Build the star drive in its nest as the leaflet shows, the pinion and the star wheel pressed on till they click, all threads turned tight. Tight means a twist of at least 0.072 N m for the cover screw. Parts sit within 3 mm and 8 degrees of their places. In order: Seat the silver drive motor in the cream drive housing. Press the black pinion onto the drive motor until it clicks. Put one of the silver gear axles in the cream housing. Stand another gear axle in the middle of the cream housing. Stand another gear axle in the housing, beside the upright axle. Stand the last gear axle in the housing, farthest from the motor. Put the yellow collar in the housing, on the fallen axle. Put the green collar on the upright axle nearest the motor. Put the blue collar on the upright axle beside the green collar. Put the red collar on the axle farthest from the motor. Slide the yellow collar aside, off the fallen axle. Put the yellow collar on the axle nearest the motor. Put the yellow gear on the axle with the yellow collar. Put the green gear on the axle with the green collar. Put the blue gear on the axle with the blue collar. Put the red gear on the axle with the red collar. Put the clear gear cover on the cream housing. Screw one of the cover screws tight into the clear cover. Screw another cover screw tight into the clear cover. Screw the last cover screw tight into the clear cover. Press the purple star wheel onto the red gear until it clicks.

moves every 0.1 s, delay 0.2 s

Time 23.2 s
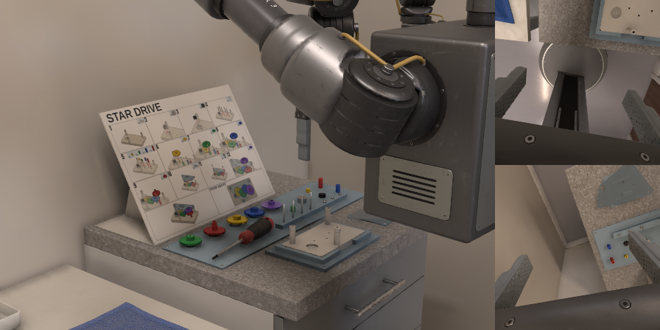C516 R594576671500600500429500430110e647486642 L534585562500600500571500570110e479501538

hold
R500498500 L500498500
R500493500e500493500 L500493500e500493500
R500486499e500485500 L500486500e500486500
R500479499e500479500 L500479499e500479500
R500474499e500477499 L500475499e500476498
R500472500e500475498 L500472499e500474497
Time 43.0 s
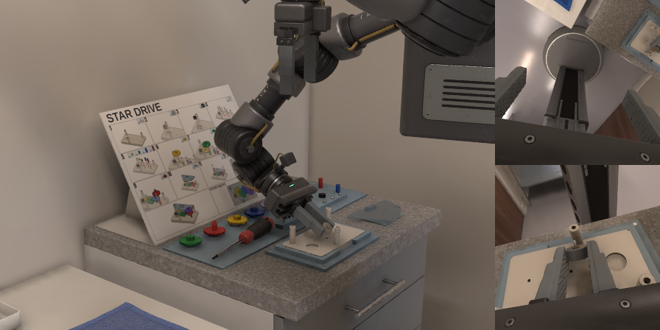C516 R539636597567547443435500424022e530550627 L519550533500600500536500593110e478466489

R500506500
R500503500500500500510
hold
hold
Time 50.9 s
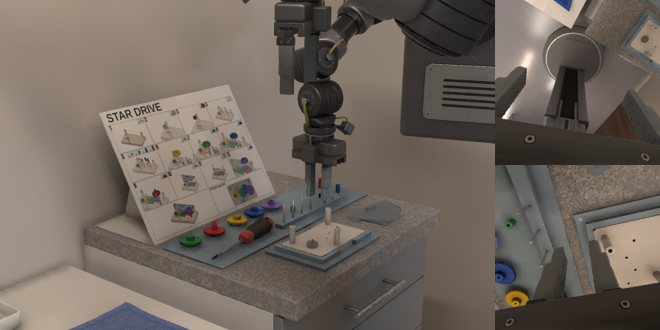C516 R537629632500600499578500438026e570524667 L519550533500600500536500593110e478466489

R508500558e529492508
R509501557
R507502556e523502504
R507512550
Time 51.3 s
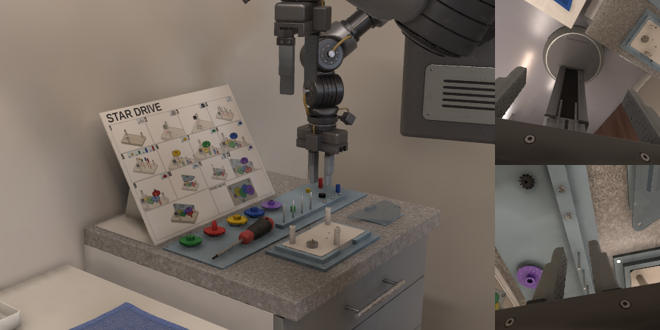C516 R541629656500600499578500438026e584520672 L519550533500600500536500593110e479466489

R506523540
R504527525
R501523510
R500513501
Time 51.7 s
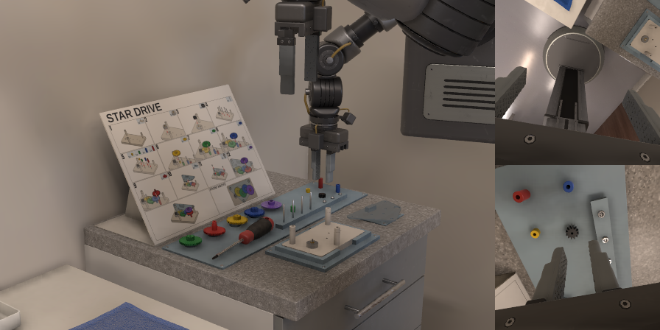C516 R544635675500600499578500438026e590523673 L519550533500600500536500593110e478466489

R500504499
hold
hold
R500505499
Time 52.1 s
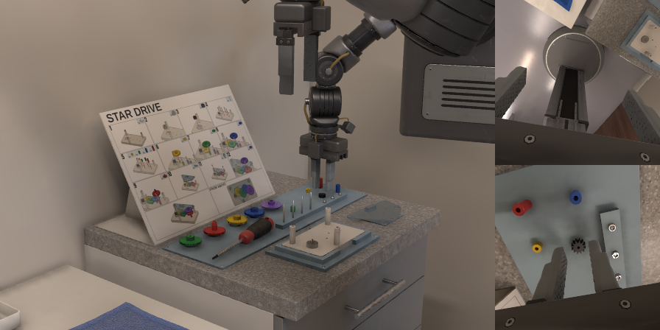C516 R544640677500600500578500438026e588526672 L519550533500600500536500593110e478466489

R499509498
R499511498
R499510499
hold
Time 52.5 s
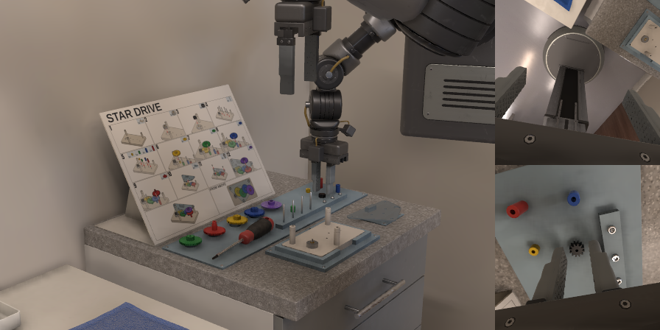C516 R544643676500600500578500438026e587528672 L519550533500600500536500593110e478466489

R500502500
hold
R500500500500500500474
hold
hold
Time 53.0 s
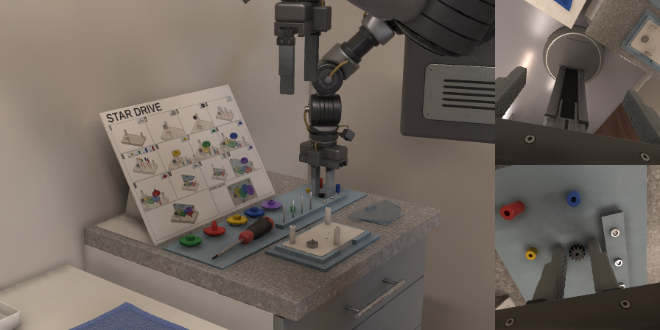C516 R544645676500600500578500438026e586529671 L519550533500600500536500593110e478466489

hold
hold
hold
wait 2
R500491499
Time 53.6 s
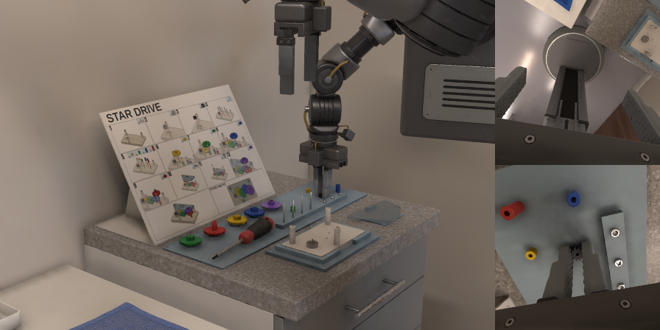C516 R544645676500600500578500438012e586529671 L519550533500600500536500593110e478466489

R499481497
R498471488
R496468475
R493475460
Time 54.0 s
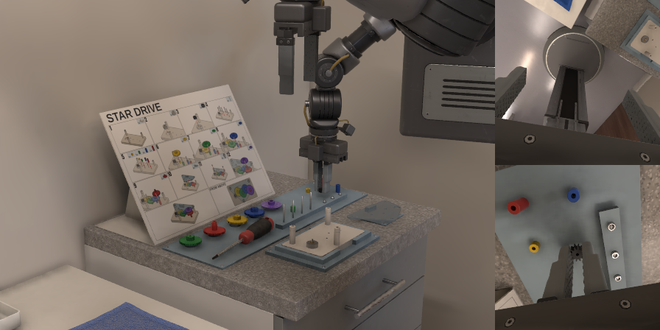C516 R544640675500600500578500438012e587527672 L519550533500600500536500593110e478466489

R491486449e486495498
R490494444e478498496
R489496443
R490496443
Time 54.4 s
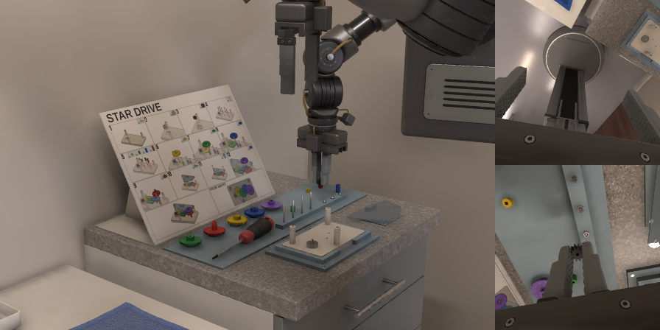C516 R541631659499600500578501438012e588523673 L519550533500600500536500593110e478466489

R490496444
R491496444
R491496444
R490496444e455506479
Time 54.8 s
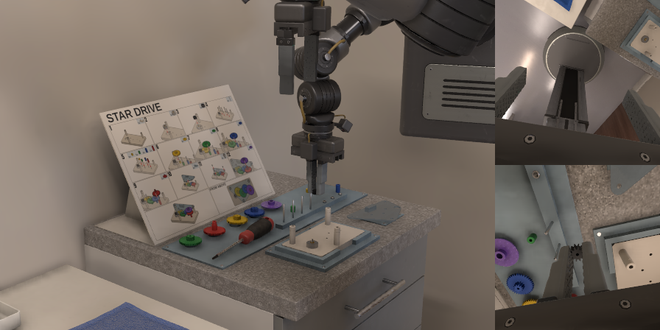C516 R536630635500600500578500438012e576525670 L519550533500600500536500593110e478466489

R490496444e451506473
R489496444e450507468
R490497444e453509466
R491502448e456510463
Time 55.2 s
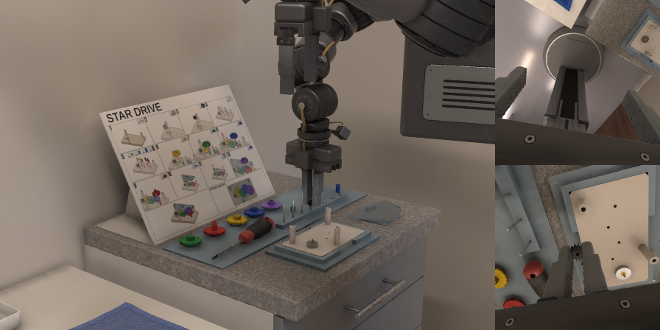C516 R532628613500600500578500438012e558528661 L519550533500600500536500593110e479466489

R493507454e464514465
R496514470
R498517486
R499512498
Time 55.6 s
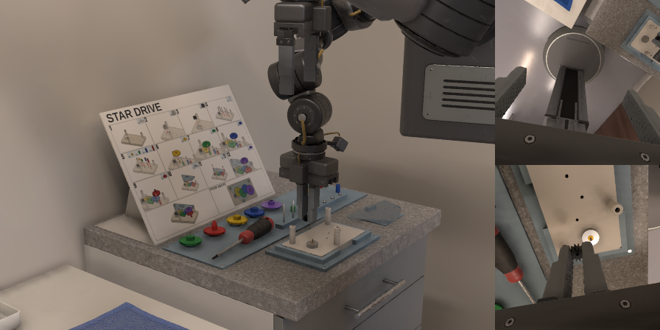C516 R528630592500600500578500438012e540532647 L519550532500600500536500593110e479466489

hold
hold
hold
R500500499
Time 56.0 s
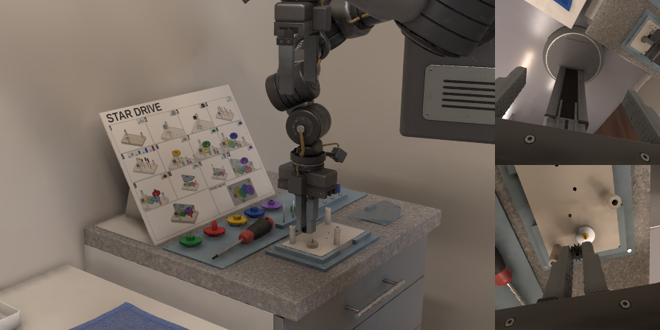C516 R528634591500600500578500438012e538536644 L519550533500600500536500593110e479466488

hold
R503501499
R508503499
R509505499
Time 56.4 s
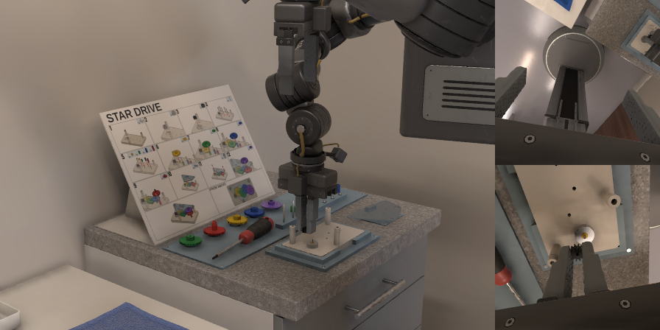C516 R528634591500600500578500438012e538536644 L519550532500600500536500593110e479466488

R506508499
R503509499
R501509500
R500506500
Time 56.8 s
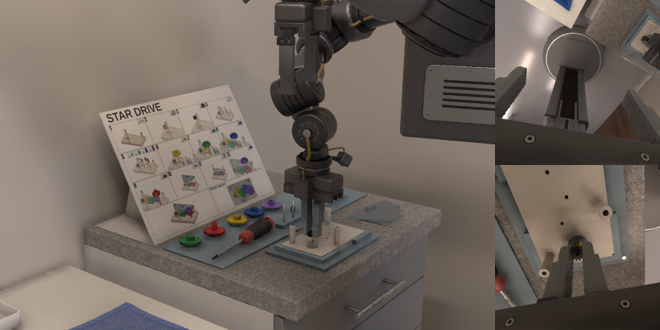C516 R531636590500600500578500438012e539539644 L519550533500600500536500593110e479466488

hold
hold
hold
R500502500
R500504500
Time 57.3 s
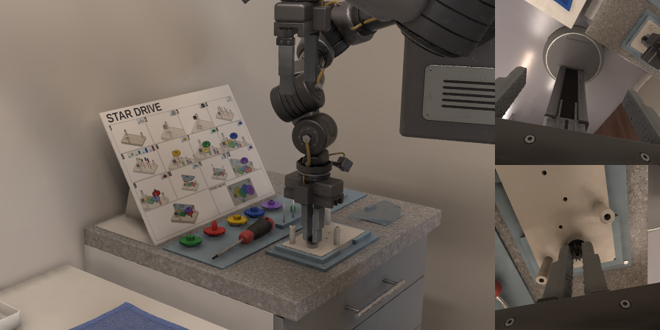C516 R531638590500600500578500438012e540541644 L519550533500600500536500593110e479466488

R500505500
R500506500
hold
hold
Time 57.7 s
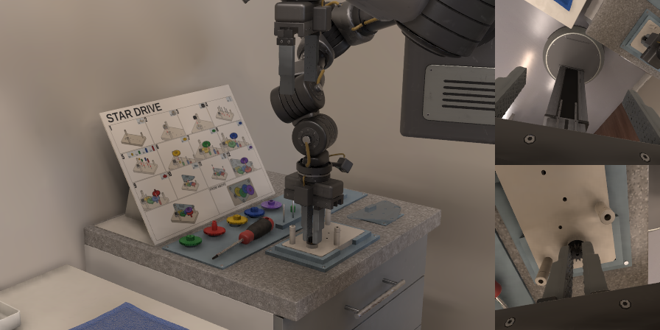C516 R531639590500600500578500438012e540541644 L519550532500600500536500593110e479466489

R500503500
R500501500
R500499500
R500498500
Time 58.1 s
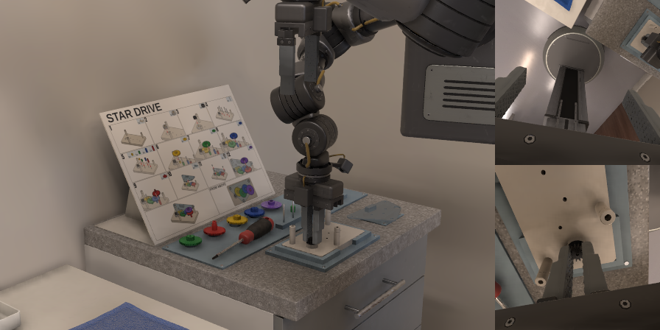C516 R531639590500600500578500438012e540541644 L519550532500600500536500593110e479466489

R500497500
hold
hold
hold
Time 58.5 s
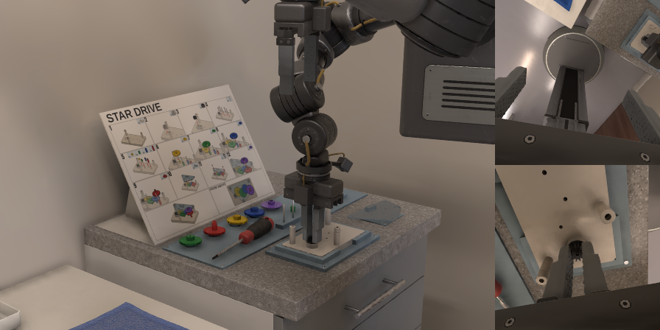C516 R531638590500600500578500438012e540541644 L519550533500600500536500593110e479466488

R500501500
R500503500500500500510
R501502500500500500509
hold
hold
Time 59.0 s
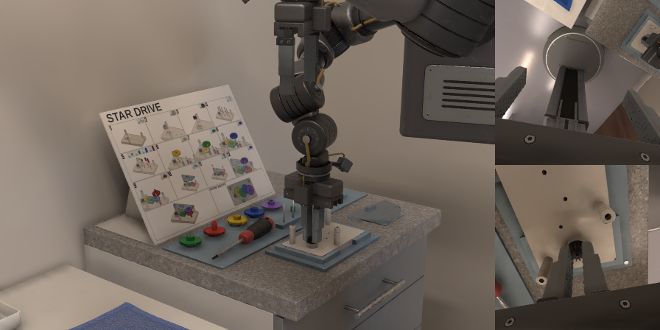C516 R531639590500600500578500438012e540541644 L519550533500600500536500593110e479466488

hold
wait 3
R500493500500500500495
R499485501
R496477509e499477508
